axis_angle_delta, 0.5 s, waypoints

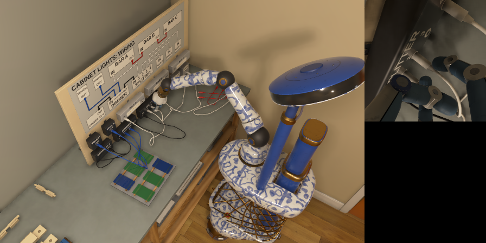R 713 52 61, 42 2 -91, -91 -3 -42, 29, tips 0 28 103, 16 10 147, -17 10 147. Base. Camera -148 976 1360, 38 -53 -76, -82 -57 0

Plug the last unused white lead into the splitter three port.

position: -13.1 -7.8 6.7; rotation: 0.03 0.26 -0.96 17.9; gripper: 2.8; thumb: 0.0 0.0 0.0; index: 0.0 0.0 0.0; middle: 0.0 0.0 0.0
